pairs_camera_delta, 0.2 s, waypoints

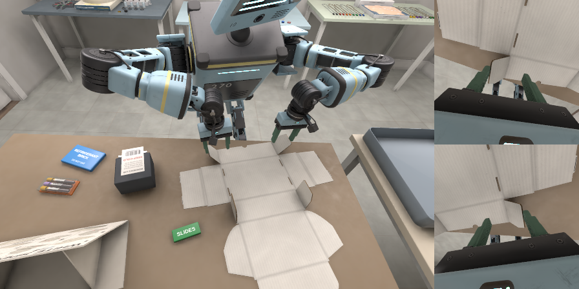R 0 12 768, 7 64 76, -98 20 -8, 69. L 262 -24 810, -12 67 73, -97 8 -23, 69. Base. Camera 667, 3 -65 -76

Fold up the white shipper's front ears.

R: position x=+38 y=-8 z=+4 rotation rx=+2.5 ry=+7.0 rz=-6.7 grip=-27 | L: position x=-39 y=+4 z=-9 rotation rx=-2.0 ry=-7.4 rz=+7.0 grip=-27 | base forward=+0 left=+0 turn_left=+0.0
